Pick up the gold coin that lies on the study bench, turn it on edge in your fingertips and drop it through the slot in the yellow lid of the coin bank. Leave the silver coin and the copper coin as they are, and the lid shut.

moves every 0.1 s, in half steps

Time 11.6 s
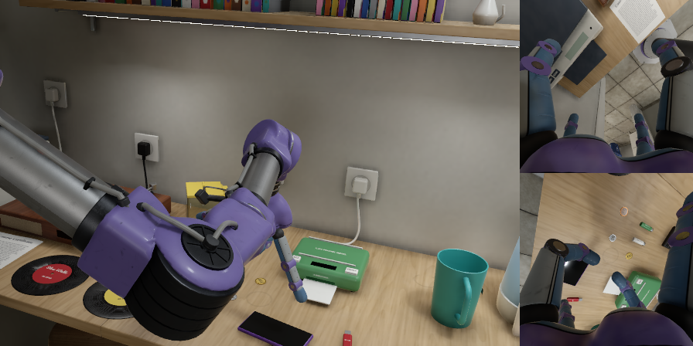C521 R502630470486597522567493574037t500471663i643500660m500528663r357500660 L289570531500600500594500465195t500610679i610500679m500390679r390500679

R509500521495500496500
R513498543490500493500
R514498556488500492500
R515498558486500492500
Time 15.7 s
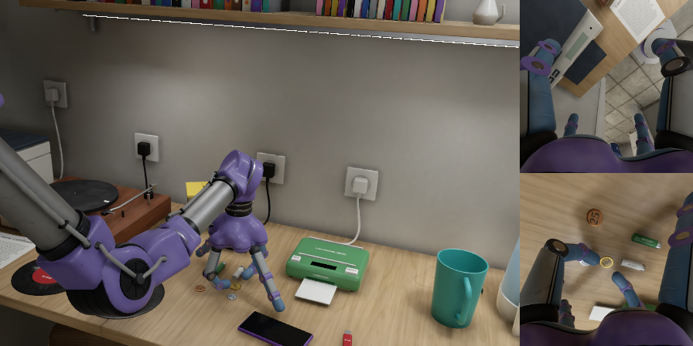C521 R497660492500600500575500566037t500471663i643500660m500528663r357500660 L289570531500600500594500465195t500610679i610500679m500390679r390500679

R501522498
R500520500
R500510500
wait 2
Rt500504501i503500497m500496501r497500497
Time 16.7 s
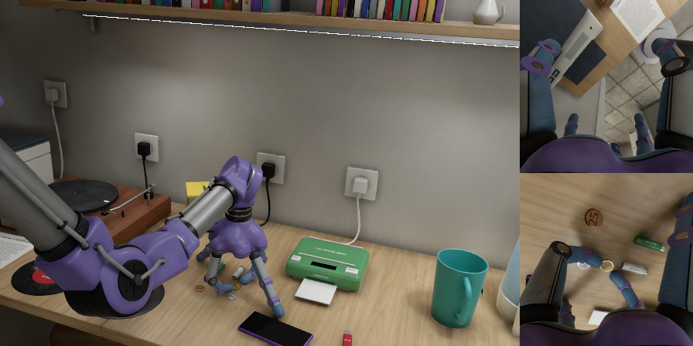C521 R497662492500600500575500566024t500478662i642500661m500522662r358500661 L289570531500600500594500465195t500610679i610500679m500390679r390500679

Rt500504501m500496501
Rt500504501m500496501
Rt500504501m500496501
Rt500501499i503500497m500498498r497500497
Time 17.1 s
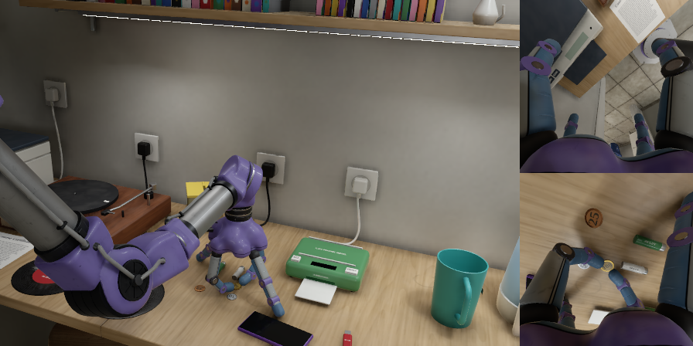C521 R497662492500600500575500566019t500481664i642500661m500520664r358500661 L289570531500600500594500465195t500610679i610500679m500390679r390500679

Rt500502497i499500500m500495496r501500500
Ri496500503r504500503
Ri495500504r505500504
Ri495500504m500496497r504500503
Ri495500504r505500503
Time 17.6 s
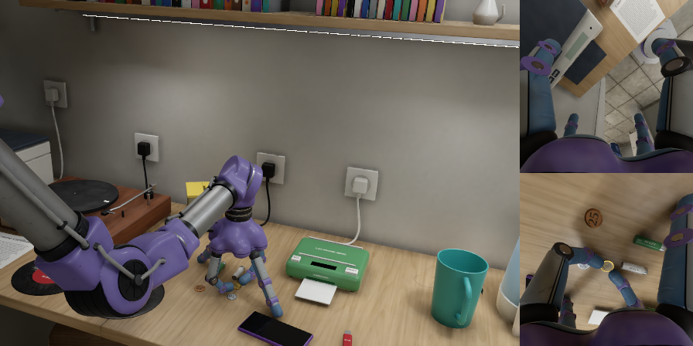C521 R497662492500600500575500566019t500480662i638500665m500520662r363500665 L289570531500600500594500465195t500610679i610500679m500390679r390500679

hold
R499502498t500506496i497500502m500490494r502500502
R498494499t500511492m500483488
R498488499t500515488i495500503m500477482r502500502
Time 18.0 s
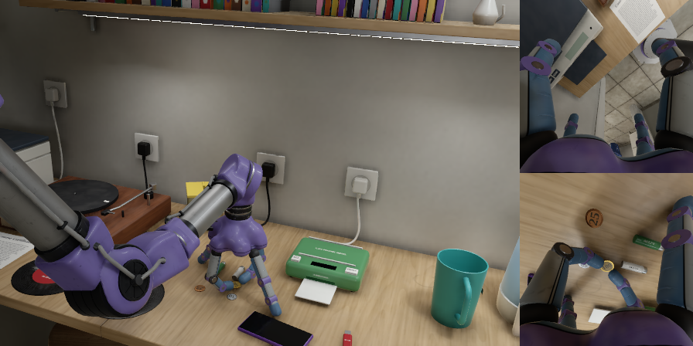C521 R496661492500600500575500566019t500480663i633500668m500519662r367500668 L289570531500600500594500465195t500610679i610500679m500390679r390500679

R500484500i496500503m500478482r503500502
R501480498t500515489m500478483r503500502
R500476500i501500499m500479484
R500472500t500514489r503500502
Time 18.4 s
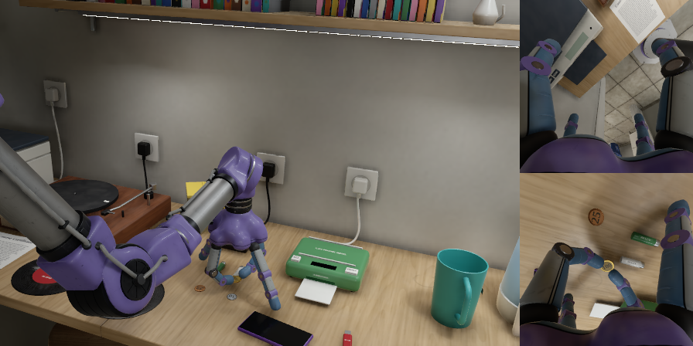C521 R496657492500600500575500566019t500481663i629500671m500519662r369500670 L289570531500600500594500465195t500610679i610500679m500390679r390500679

R500470500m500480485
R500464500t500513490i496500502m500481486
R499460502i495500503
R501466502t500512491i494500503m500482487
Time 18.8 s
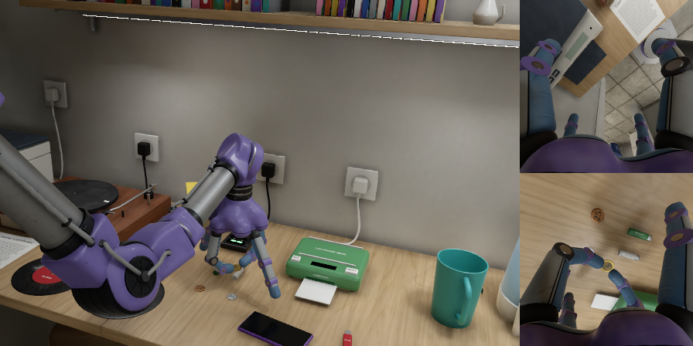C521 R496650492500600500575500566019t500481663i626500672m500519663r372500671 L289570531500600500594500465195t500610679i610500679m500390679r390500679

Ri495500503
R500496500i496500502m500483488
Rt500511491i496500502
Ri498500501
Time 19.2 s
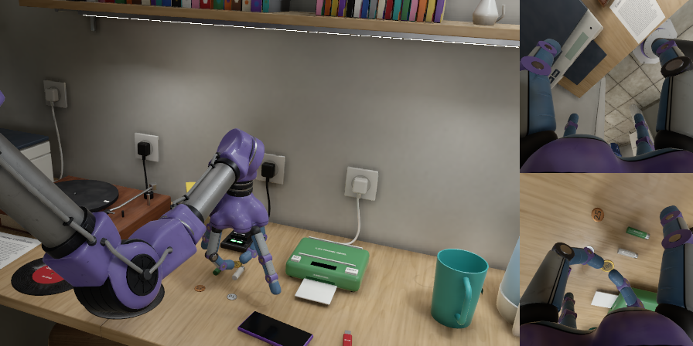C521 R496647492500600500575500566019t500481663i620500676m500520663r372500672 L289570531500600500594500465195t500610679i610500679m500390679r390500679

Ri498500500r502500501
Ri488500505r503500502
Rt500511492i482500507r518500509
Ri482500507
Ri481500506r518500508
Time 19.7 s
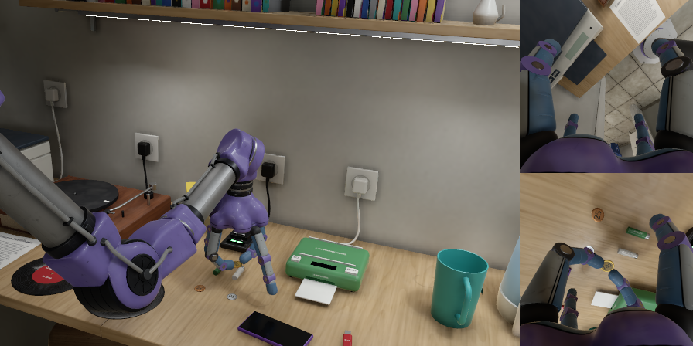C521 R496647492500600500575500566019t500481663i604500682m500519663r386500679 L289570531500600500594500465195t500610679i610500679m500390679r390500679

Ri481500504r519500507
Ri481500504r519500506
Ri481500502r519500505
Ri481500501r519500504
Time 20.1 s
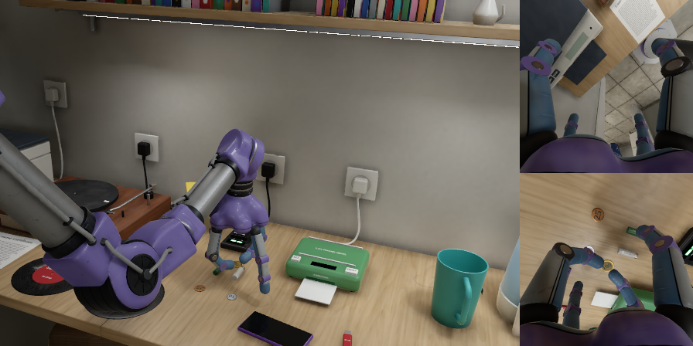C521 R496647492500600500575500566019t500481663i581500687m500519663r408500687 L289570531500600500594500465195t500610679i610500679m500390679r390500679

Ri481500501r519500503
hold
hold
hold
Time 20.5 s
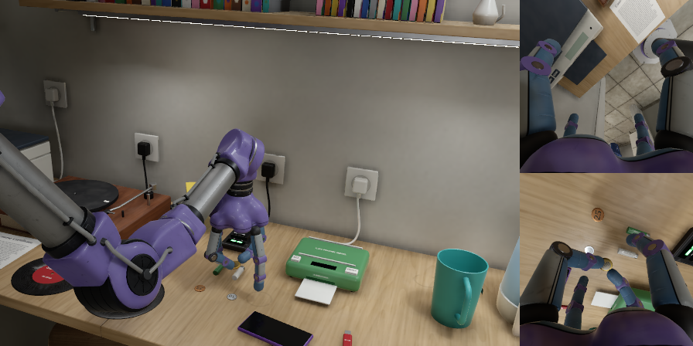C521 R496647492500600500575500566014t500481664i563500688m500515660r425500689 L289570531500600500594500465195t500610679i610500679m500390679r390500679

Ri492500498r496500498
Ri481500498m500488492r519500500
Ri481500497r519500500
Ri484500497m500489492r519500499
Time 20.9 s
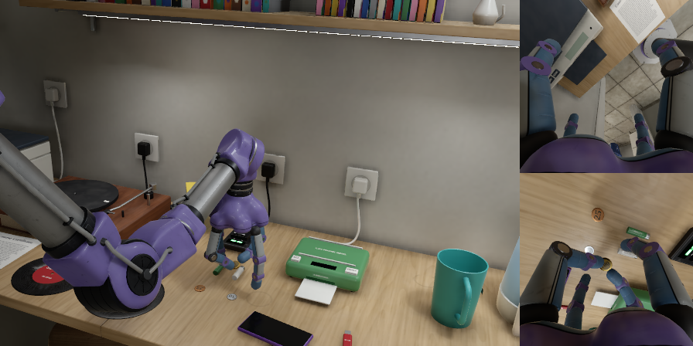C521 R496647492500600500575500566014t500481664i547500686m500515659r439500689 L289570531500600500594500465195t500610679i610500679m500390679r390500679

Ri485500497r519500498
Ri487500497r519500497
Ri487500497r519500496
Rt500512490i488500497m500489493r517500495
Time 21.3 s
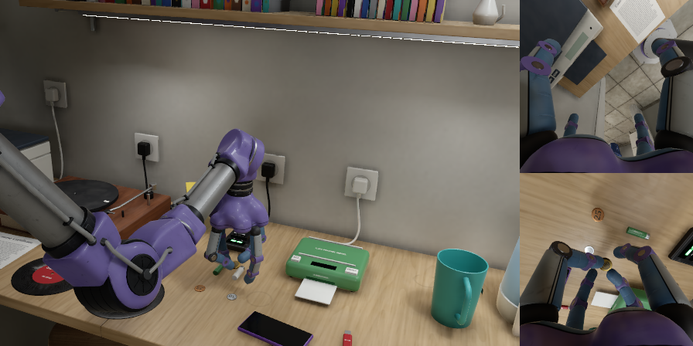C521 R496647492500600500575500566014t500481664i530500682m500515659r461500686 L289570531500600500594500465195t500610679i610500679m500390679r390500679

hold
hold
Ri494500498r507500496
hold
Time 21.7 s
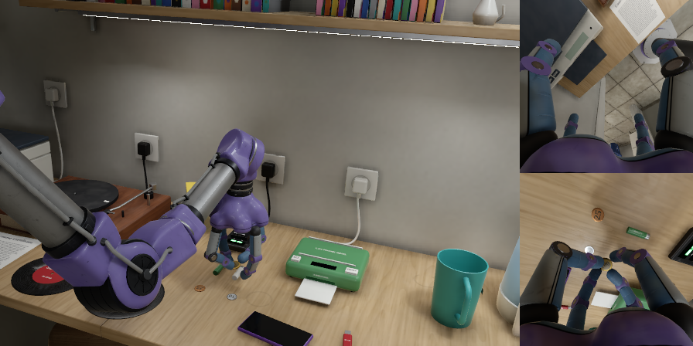C521 R496647492500600500575500566014t500481664i521500680m500515660r473500682 L289570531500600500594500465195t500610679i610500679m500390679r390500679

hold
Rm500488492
Ri496500499r501500499
Ri495500499
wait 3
R500506500t500507494i502500500m500493495
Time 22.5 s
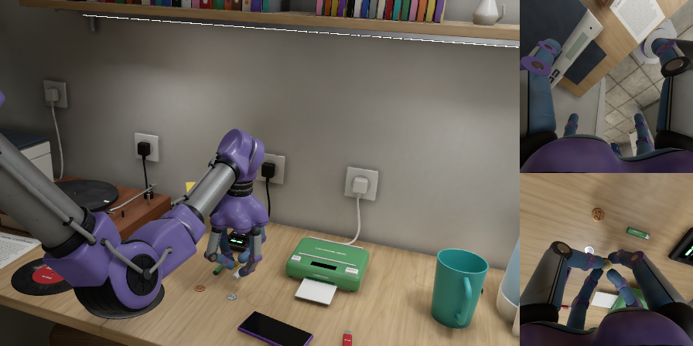C521 R496647492500600500575500566014t500481664i517500680m500515660r478500679 L289570531500600500594500465195t500610679i610500679m500390679r390500679

R500512500i502499500
hold
Ri500499499
Ri498500499
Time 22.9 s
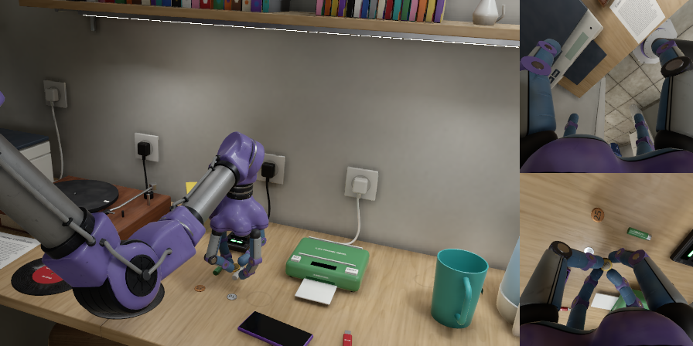C521 R496649492500600500575500566014t500481664i519499680m500515660r478500679 L289570531500600500594500465195t500610679i610500679m500390679r390500679

R500500500t500505497m500495498
hold
Ri498501500
hold
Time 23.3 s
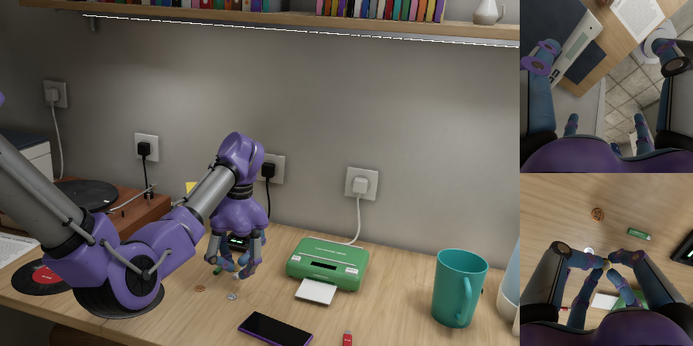C521 R496649492500600500575500566014t500481664i518500679m500515661r478500679 L289570531500600500594500465195t500610679i610500679m500390679r390500679

hold
Rm500497498
hold
hold
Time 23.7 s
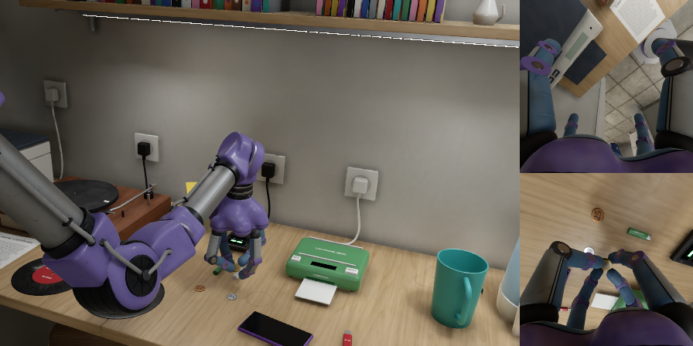C521 R496649492500600500575500566014t500481664i518500680m500515661r478500679 L289570531500600500594500465195t500610679i610500679m500390679r390500679

hold
hold
hold
Ri498499500m500498499
hold
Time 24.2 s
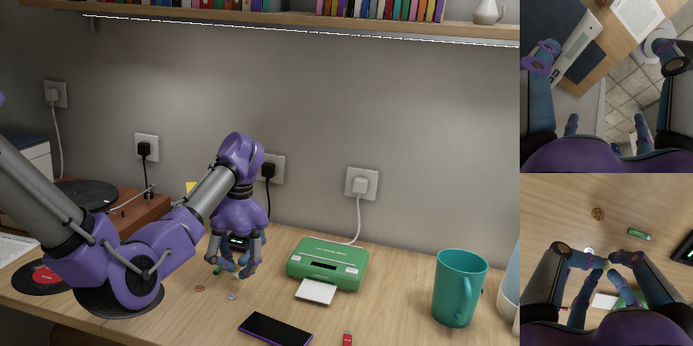C521 R496649492500600500575500566015t500481664i518501680m500516661r478500679 L289570531500600500594500465195t500610679i610500679m500390679r390500679

hold
Rm500497498
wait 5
Ri498500500
hold
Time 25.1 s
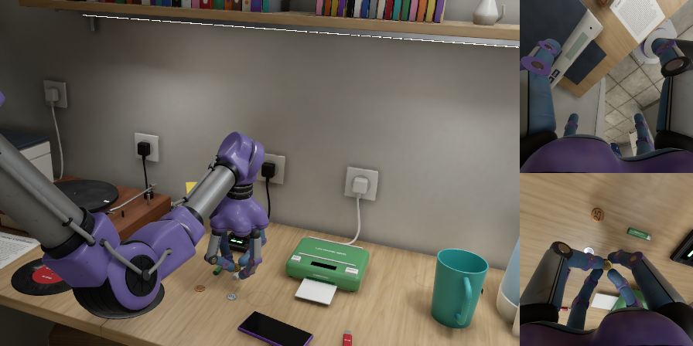C521 R496649492500600500575500566015t500482663i517500681m500516662r478500679 L289570531500600500594500465195t500610679i610500679m500390679r390500679

Rm500498498
hold
Rt500504497
hold
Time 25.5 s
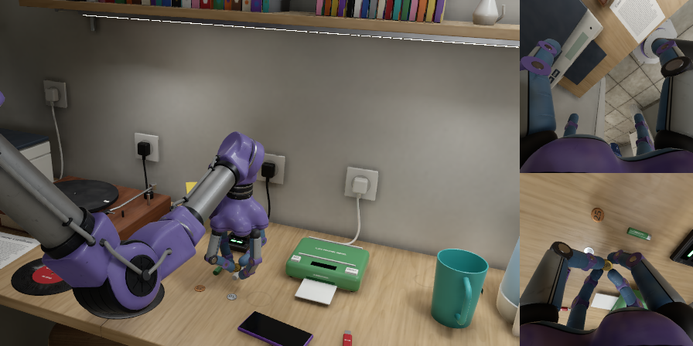C521 R496649492500600500575500566015t500482663i516500681m500517662r478500679 L289570531500600500594500465195t500610679i610500679m500390679r390500679

hold
hold
hold
Ri497500499
Rt500504497
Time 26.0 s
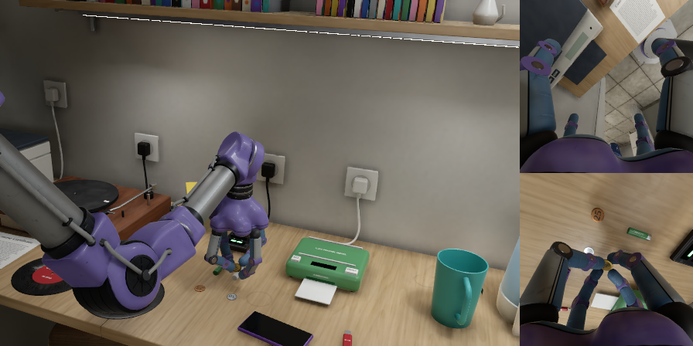C521 R496649492500600500575500566015t500482663i516500681m500517662r478500679 L289570531500600500594500465195t500610679i610500679m500390679r390500679

hold
hold
Rm500497498
hold
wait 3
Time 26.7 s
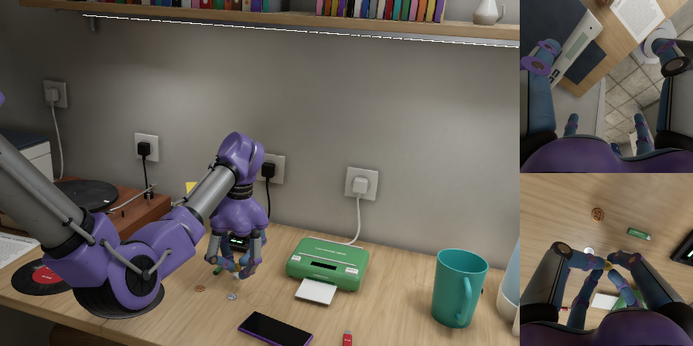C521 R496649492500600500575500566015t500483663i515500681m500518662r478500679 L289570531500600500594500465195t500610679i610500679m500390679r390500679

Ri496499498
hold
hold
Ri498500499
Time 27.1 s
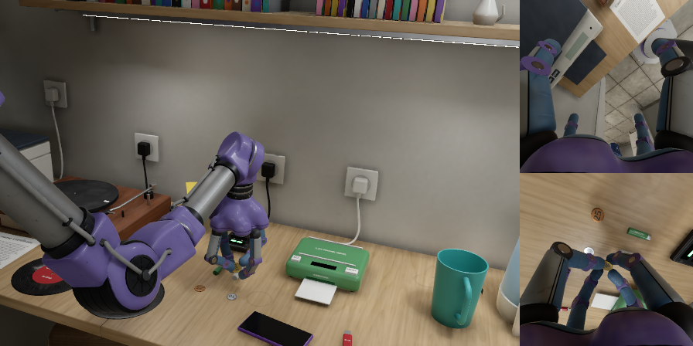C521 R496649492500600500575500566015t500483663i513500680m499518662r478500679 L289570531500600500594500465195t500610679i610500679m500390679r390500679

Rm500497498
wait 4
Ri497500499m500498498
hold
hold
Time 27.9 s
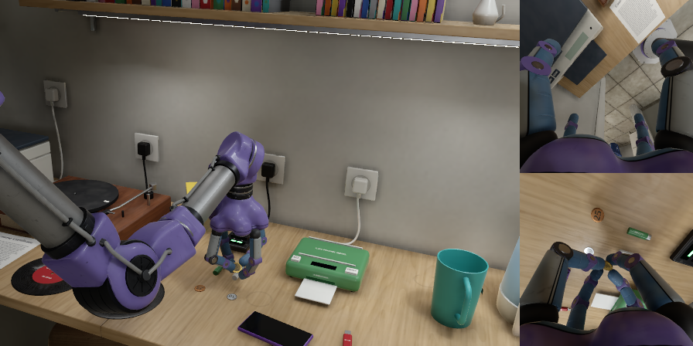C521 R496649492500600500575500566015t500483662i513500680m499518662r478500679 L289570531500600500594500465195t500610679i610500679m500390679r390500679

Ri496500498
Ri496499498m500497498
Rt500504497
hold
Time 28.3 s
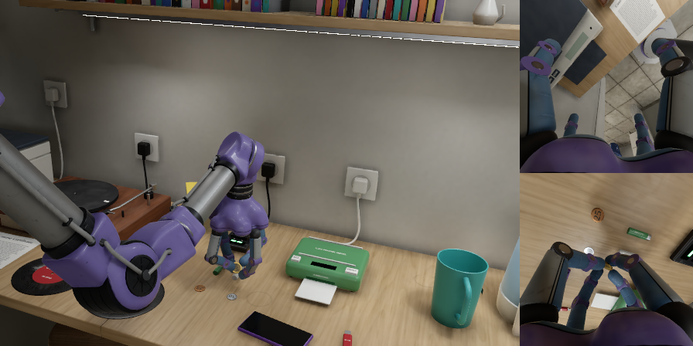C521 R496649492500600500575500566015t500484662i510500678m499519662r478500679 L289570531500600500594500465195t500610679i610500679m500390679r390500679

hold
hold
Ri498500500r502500500
hold
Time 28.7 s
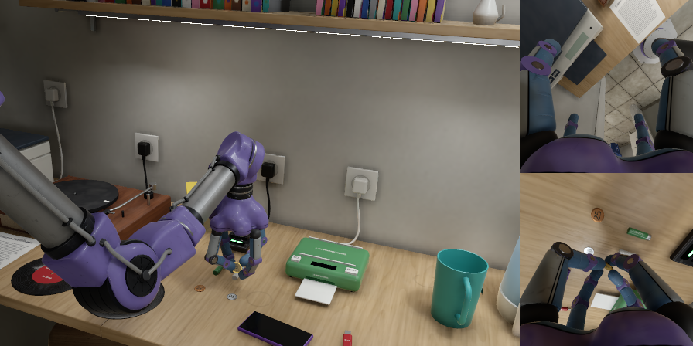C521 R496649492500600500575500566015t500484662i510500679m499519662r478500679 L289570531500600500594500465195t500610679i610500679m500390679r390500679

hold
Ri499501500m500497498r502500500
hold
Ri500501500r502500500
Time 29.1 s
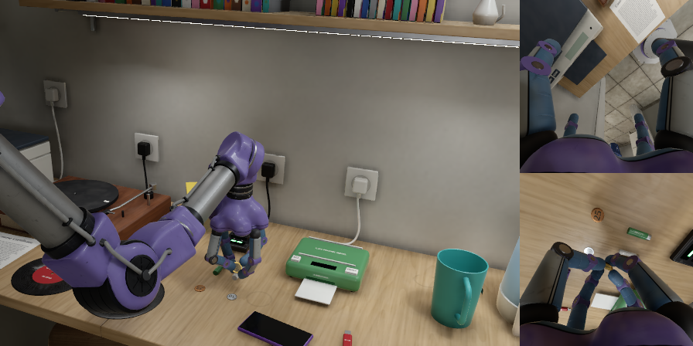C521 R496649492500600500575500566015t500484662i510501679m499520662r480500679 L289570531500600500594500465195t500610679i610500679m500390679r390500679

hold
hold
Ri500499500r502500500
hold
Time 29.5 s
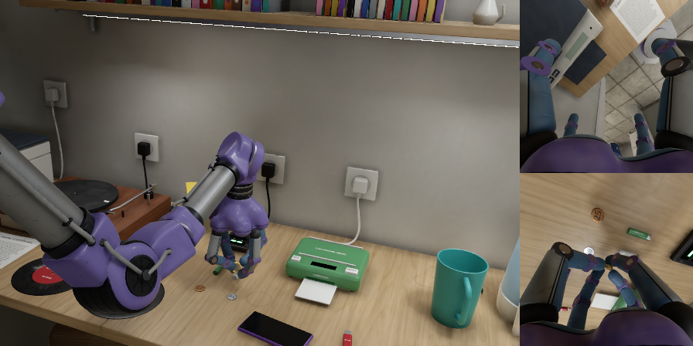C521 R496649492500600500575500566015t500484661i510501679m499520662r482500679 L289570531500600500594500465195t500610679i610500679m500390679r390500679

Rt500504497
Rr502500500
hold
hold
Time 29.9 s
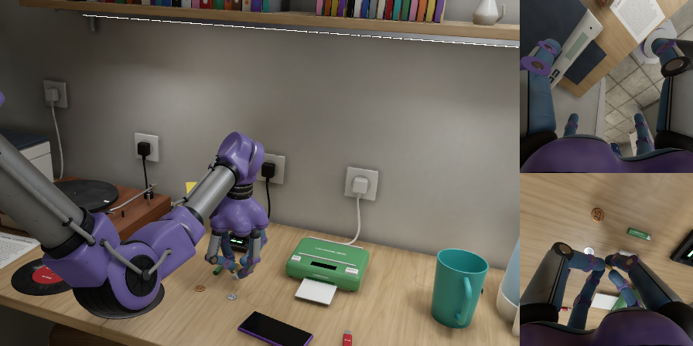C521 R496649492500600500575500566015t500485661i510500679m499520663r483500679 L289570531500600500594500465195t500610679i610500679m500390679r390500679

Rm500497498r502500500
hold
hold
Rr502500500
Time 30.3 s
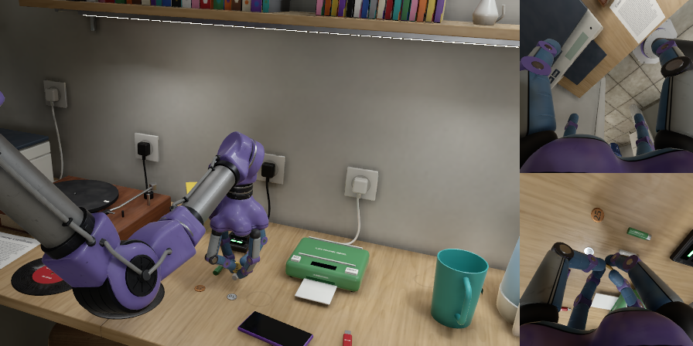C521 R496649492500600500575500566015t500485661i510500679m499521663r484500680 L289570531500600500594500465195t500610679i610500679m500390679r390500679

hold
hold
hold
hold
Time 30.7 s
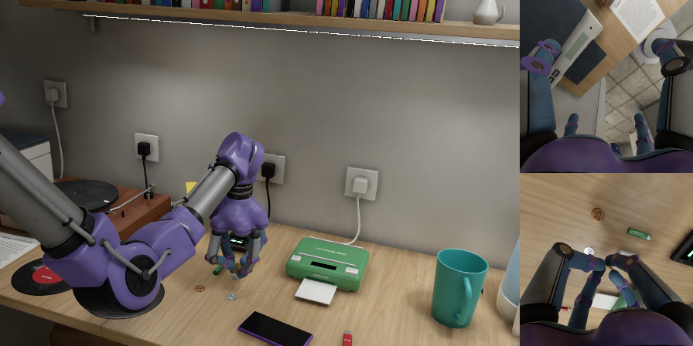C521 R496649492500600500575500566015t500485661i510500680m499521663r485500680 L289570531500600500594500465195t500610679i610500679m500390679r390500679

Ri501500500r504500498
Ri502500500
Ri501500500r504500498
Ri499500499r503500499
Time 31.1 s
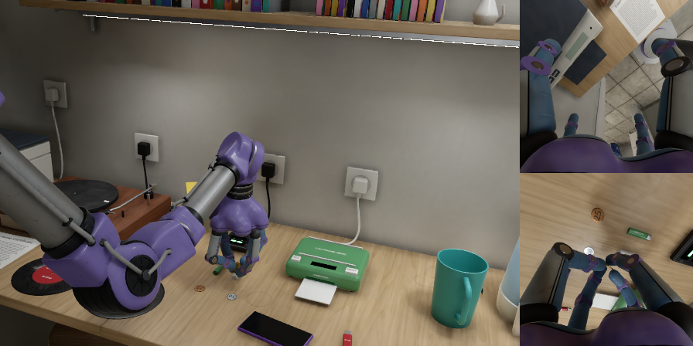C521 R496649492500600500575500566015t500485661i511500680m499521663r488500678 L289570531500600500594500465195t500610679i610500679m500390679r390500679

hold
Rr503500499
hold
hold
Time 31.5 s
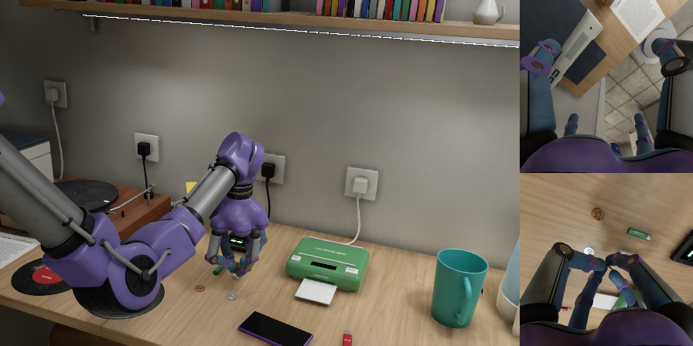C521 R496649492500600500575500566015t500485661i511500679m499521663r489500678 L289570531500600500594500465195t500610679i610500679m500390679r390500679

hold
Ri496500498r502500500
hold
Rm500498499
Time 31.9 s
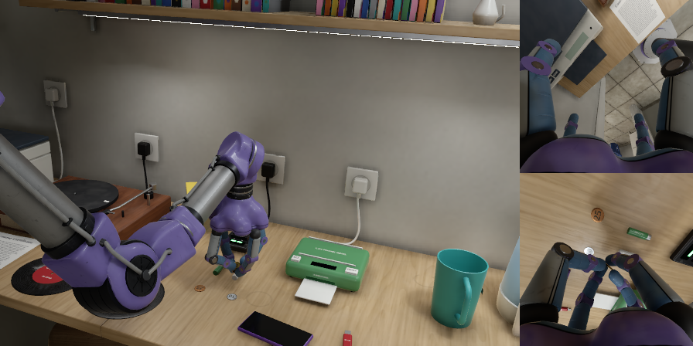C521 R496649492500600500575500566015t500485661i511500679m499521663r490500679 L289570531500600500594500465195t500610679i610500679m500390679r390500679

Rr503500498
Rr504500498
Ri496499498m500497498
hold
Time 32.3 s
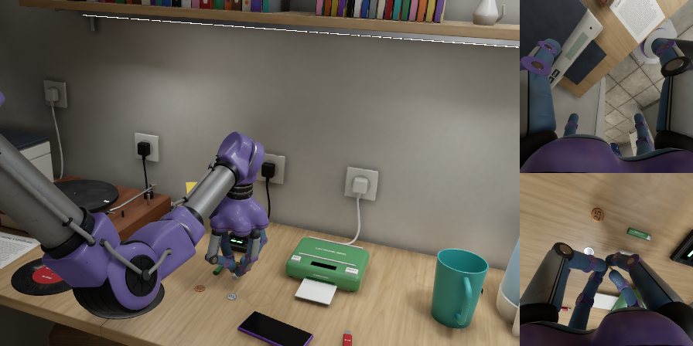C521 R496649492500600500575500566015t500486660i511500679m499521663r491500678 L289570531500600500594500465195t500610679i610500679m500390679r390500679

hold
hold
Rt500496502m500502500r502500499
Rt500494505m501499501
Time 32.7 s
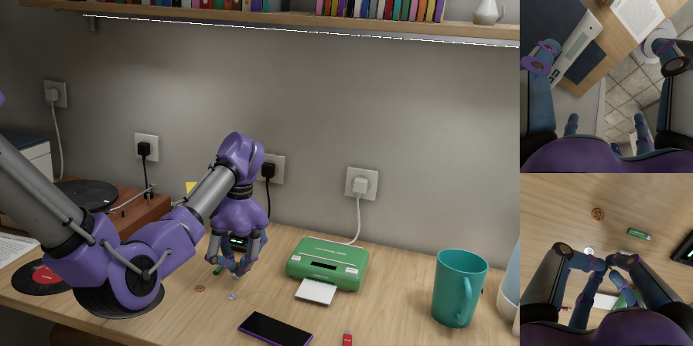C521 R496649492500600500575500566017t500484661i511500679m499521663r491500678 L289570531500600500594500465195t500610679i610500679m500390679r390500679

Rm501498500
Rt500494504m501498500r503500498
Rt500494504m500498500
Rt500494504
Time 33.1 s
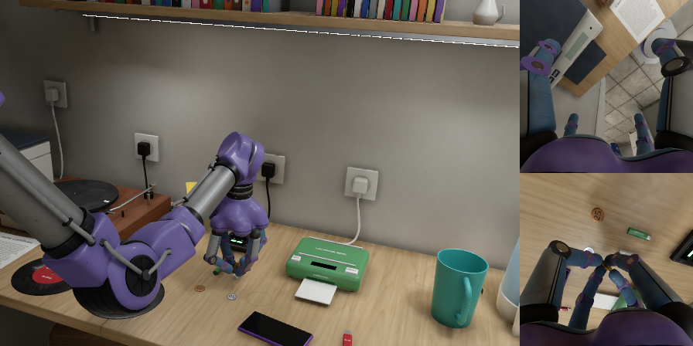C521 R496649492500600500575500566024t500476667i510499679m500520664r491500678 L289570531500600500594500465195t500610679i610500679m500390679r390500679

hold
hold
hold
R496472507502494501500
R493444519502488501500
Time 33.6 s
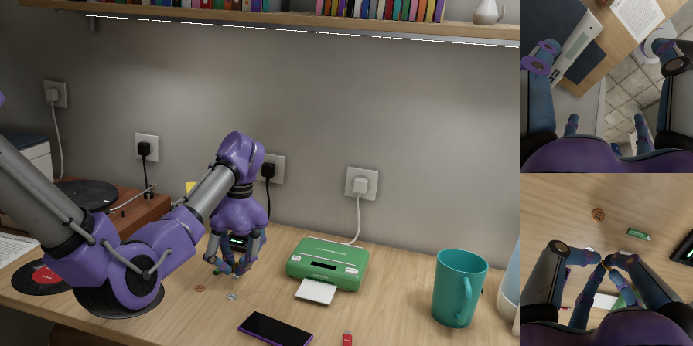C521 R496647492500600500574500568026t500473669i510499679m500520664r491500678 L289570531500600500594500465195t500610679i610500679m500390679r390500679

R487430538502480499500
R479436554502474501500
R473444567504472501500
R472456571504470499500
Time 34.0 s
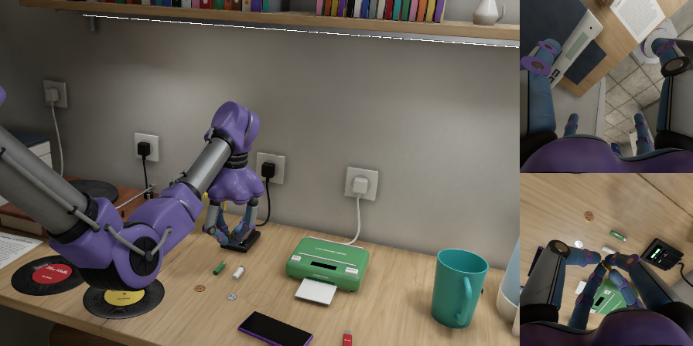C521 R492633503500600503561498579026t500473669i510499679m500520664r491500678 L289570531500600500594500465195t500610679i610500679m500390679r390500679

R471466573504468499500
R471470573504468499500
R472476571504470499500
R472480569504470499500
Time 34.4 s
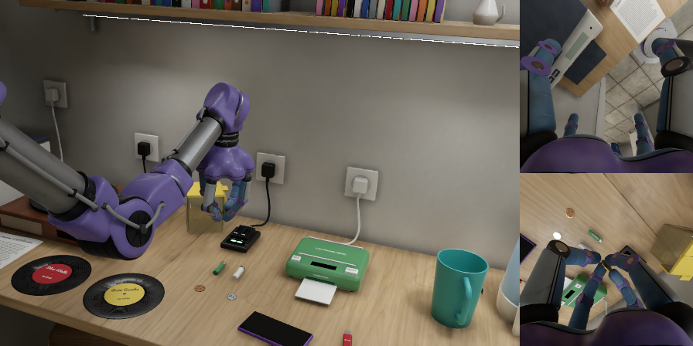C521 R486627519499600505541495591026t500473669i510499679m500520664r491500678 L289570531500600500594500465195t500610679i610500679m500390679r390500679

R474482570504468499500
R474482572506468500500
R473484574506470500500
R473488575506470500500
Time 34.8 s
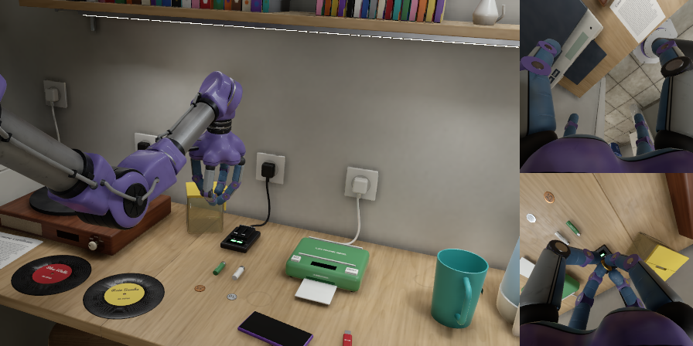C521 R481623534497600508518493598026t500473669i510499679m500520664r491500678 L289570531500600500594500465195t500610679i610500679m500390679r390500679

R474490580507468498500
R473490582507470498500
R475492582504474499500
R478494579504476499500
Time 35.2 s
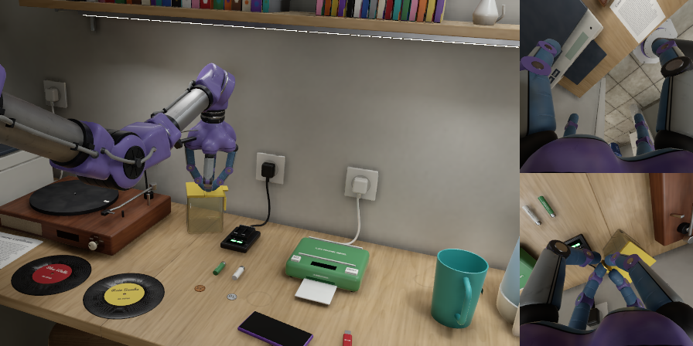C521 R475621551495599510496490599026t500473669i510499679m500520664r491500678 L289570531500600500594500465195t500610679i610500679m500390679r390500679

R487498563504484499500
R494500544504490499500
R499502533504494499500
R500502529502496499500
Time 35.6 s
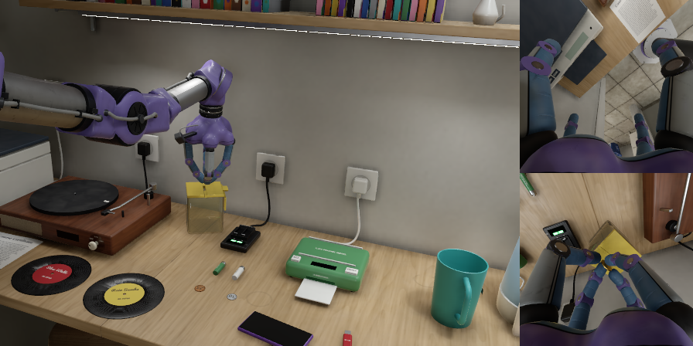C521 R473621562494599511486488598026t500473669i510499679m500520664r491500678 L289570531500600500594500465195t500610679i610500679m500390679r390500679

R499502518
hold
R502502501
hold
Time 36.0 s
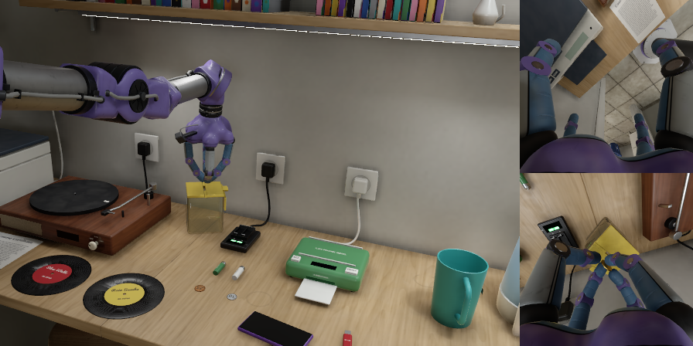C521 R473621564495599511486488598026t500473669i510499679m500520664r491500678 L289570531500600500594500465195t500610679i610500679m500390679r390500679

R499502502502500501500
R495510509504498501500
R492518514506496500500
R489520516506496500500
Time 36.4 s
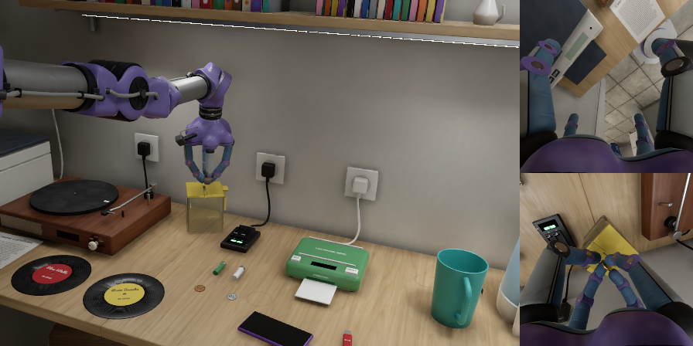C521 R472623565494599513485486598026t500473669i510499679m500520664r491500678 L289570531500600500594500465195t500610679i610500679m500390679r390500679

R492522512506498500500
R497518510506498500500
R497520503506498502500
hold
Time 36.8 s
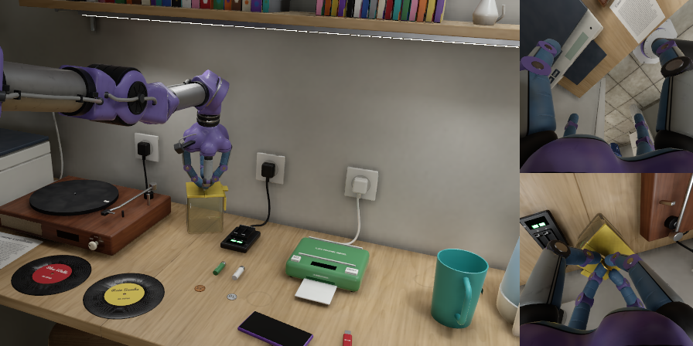C521 R470627568494598518482481597026t500473669i510499679m500520664r491500678 L289570531500600500594500465195t500610679i610500679m500390679r390500679

hold
Rt500494503m500500501
R500502500m500499500
Rt500494503i498500499r502500499
